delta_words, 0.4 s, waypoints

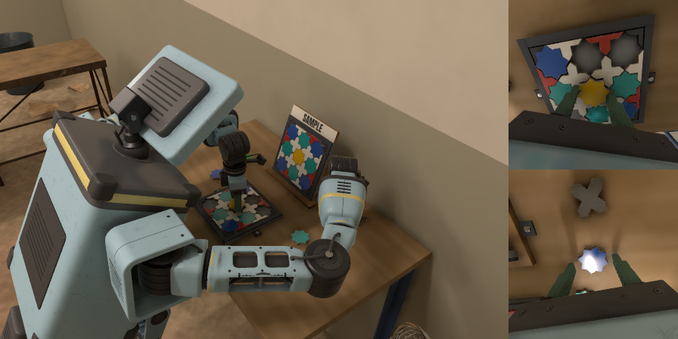R 231 850 847, 0 100 1, 65 1 -76, 67. L -57 834 936, 0 100 0, 20 0 -98, 52. Base. Camera 878, 0 60 80, 100 0 0

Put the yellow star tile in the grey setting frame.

R right 1 down 8 tipaway 0 L down 9 tipaway 0 close 5
